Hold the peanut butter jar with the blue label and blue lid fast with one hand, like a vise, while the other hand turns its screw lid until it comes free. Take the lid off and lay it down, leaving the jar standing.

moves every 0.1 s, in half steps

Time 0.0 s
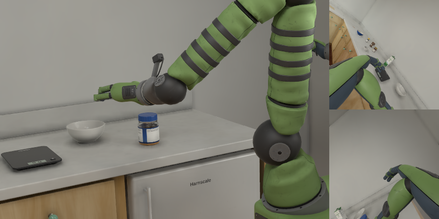C513 R603567731404526508499464593118t515472641i523610644m506610644e709513644 L471577624494528596600500506118t515527641i523390644m506390644e574507562

Lm500501500
R492502503499498498500 L500500507499504503500t500499500
R479508508497496495500 L496500521497512507500t500491503i500506501m500503500
R457516517493494493500 L494502539494522513500t500498501i500503500
R439524526491492489500 L489502558488532519500t500499501i500503500m500503500
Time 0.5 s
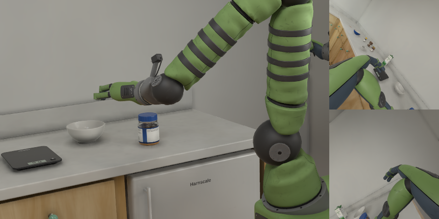C513 R600568732404528506496466594118t515472641i523610644m506610644e708512647 L471577627499529596600503500114t515522643i523394644m506392644e571507562

R421530532489490486500 L489504577487540525500
R410538537486490485500 L488504592485546528500
R404542538486490485500 L489506603484550531500
R399544539486490485500 L488508606484552531500
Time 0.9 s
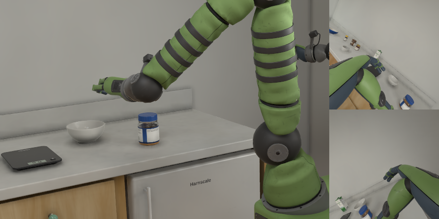C513 R586575737407536498488474596118t515472641i523610644m506610644e697511660 L470579641517539591595517474114t515523643i523394644m506394644e556508562

R401546538487492487500 L491508611485552533500
R401548533488492488500 L492510613485552533500
R402552532489494493500 L495510618487552532500
R403554529490496495500 L496510620487554532500
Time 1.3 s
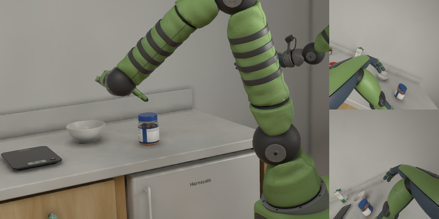C513 R571583743410542491482481597118t515472641i523610644m506610644e684513674 L469581657534550580580529448114t515523642i523394644m506394644e538511567

R404556527491496496500 L500512622488554533500
R404556524492498498500 L502514626488552533500
R408558522493498500500 L504516629488552533500
R408562519492500503500 L506518632489552532500
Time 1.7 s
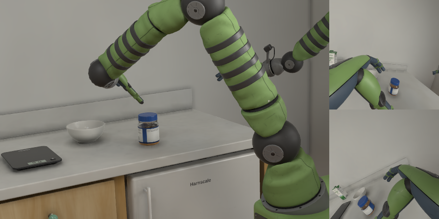C513 R552594748411543486479488597118t515472641i523610644m506610644e669518686 L469585680546565560549537421114t515523642i523394644m506394644e521517576

R409564516493500504500 L509522633490552534500
R410568514494502506500 L512524634492552536500
R410568511495504508500e396552541 L515526634493552535500
R410570506496506512500e394558537 L517528635494552536500
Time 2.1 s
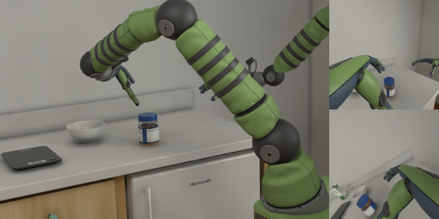C513 R535605750410540485480491598118t515472641i523610644m506610644e653526695 L471590702548578540514538409114t515523642i523394644m506394644e506526591

R412572505495506515500e396564534 L520532631494552536500
R413574500495506515500 L523534629495550538500
R415574499495504515500 L526536622497550537500
R414574497492504514500 L527536615500550538500
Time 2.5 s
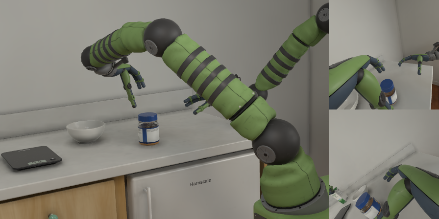C513 R520617751406532486483493598118t515472641i523610644m506610644e636537701 L473597724540589524478535409114t515523642i523394644m506394644e498539613

R419568498491502512500 L527538608500550538500
R429558499491502508500 L527540601501550539500
R443542500491500505500 L526538585501546537500
R460530499492498503500 L523532568502540534500
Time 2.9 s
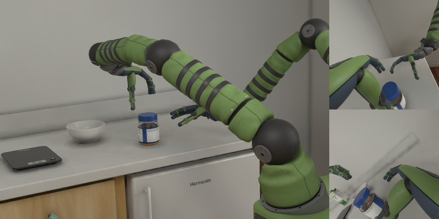C513 R506628751405526486484497599118t515472641i523610644m506610644e624550705 L477604741525596514445526421114t515523642i523394644m506394644e499555636

R474516500493498500500 L518524548502530527500
R488506500 L516518533502522522500
L512510519501514513500
hold
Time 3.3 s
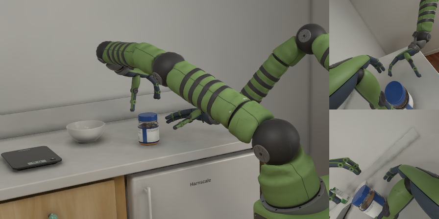C513 R503630751405526484483500599118t515472641i523610644m506610644e622553706 L478608748513598512430518430114t515523642i523394644m506394644e503564647

hold
hold
hold
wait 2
R503496498 L505496497
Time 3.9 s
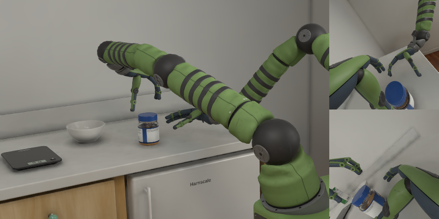C513 R503630751405526484483500599118t515472641i523610644m506610644e622553706 L478608748513598512430518431114t515523642i523394644m506394644e503566649

hold
R505496497
R503496498
hold
hold
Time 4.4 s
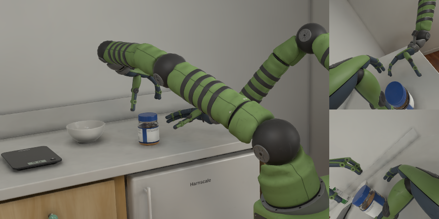C513 R503630751405526484483500599118t515472641i523610644m506610644e622552706 L478608748513598512430518431114t515523642i523394644m506394644e503565648

R488506496t500503501i500497500m500497500 L502508496t500496500i500502500m500503500
R473514491t500504502i500495500m500495500 L504518495t500495500i500504500m500505500
R451524486i500495500m500495500e452534490 L503532493t500495500i500504500m500505500
R436528483t500507501i500495500m500495500 L501542494501500502500t500498500i500504500m500504500
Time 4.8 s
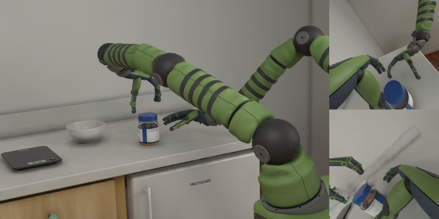C513 R499632750405526484483500599115t515476642i523606644m506606644e619555705 L479611748513598512430518431105t515518643i523398644m506398644e502564647

R426530482t500505501i500495500m500495500 L502546496t500495501i500502500m500501500
R423528482501500502500t500505500i500495500m500495500 L502548496t499500500i500502500m500501500
R431524484t500504500i500495500m500495500 L505542497t500501500
R442516486t500504501i500495500m500495500 L505536497
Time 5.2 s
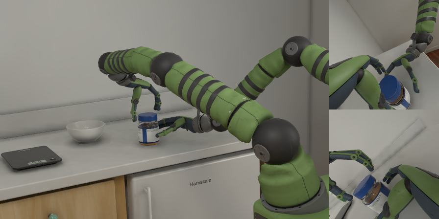C513 R486637747405526483483500599101t515483643i523599644m506600644e609563702 L478619748512598512430517431101t515517643i523400644m506400644e501564645

R457510491t499503502i500495500m500495500 L503526498
R471506495t500503500i500495500m500495500 L503518498
R483502496t500501501i500495500m500495500
Rt500501501i500495500m500495500 L503502498
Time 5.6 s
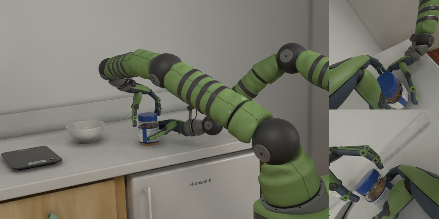C513 R479639746405526483483500599091t515487644i523593644m506593644e605568701 L478623747512598512430517431102t515517643i523401644m506400644e500565645

Rt500504499i500495500m500495500
Ri500495500m501500500
R503498498t500506498i500501500m500501500
Rt500501500i500499500m500499500
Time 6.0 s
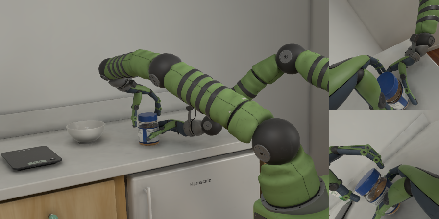C513 R479639746405526484483500599088t515487643i523590644m506592644e605568701 L478623747512598512430517431102t515517643i523401644m506400644e500565645

Rt500513505i499489499m500493499 Lt500497502i500504500m500505500
Rt501526507i499479498m500488498 L505498497
Rt501535506i498474496m500486497 L504498495i500504500m500505500
Rm499486497 L504496495500498500500i500504500m500505500
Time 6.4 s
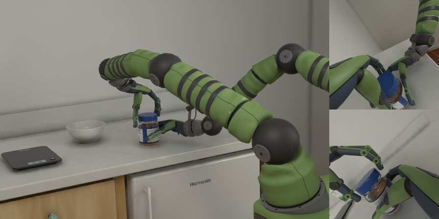C513 R479639746405525484483500599079t515495647i523588644m506590644e605568701 L478623747512598512430517431095t515515645i523405644m506405644e500564645

Rm499485498 Lt500494498i500505500m500505500
Ri498474496 L503498498i500505500m500505500
L503498498500498500500i500505500m500505500
Li500505500m500501500
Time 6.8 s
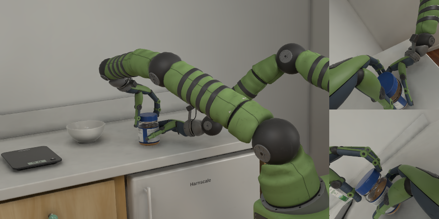C513 R479639746405525484483500599077t515496647i523588644m506589644e605568701 L479623747512598512430517430087t515512644i523410644m506411644e500564644

Lt500496499i500499500m500499500
L502498499500498500500t500496502i500504500m500503500
L503498498501494502500t500483505i499513499m500509499
L504498500501486502500t500471506i499523497m500513498
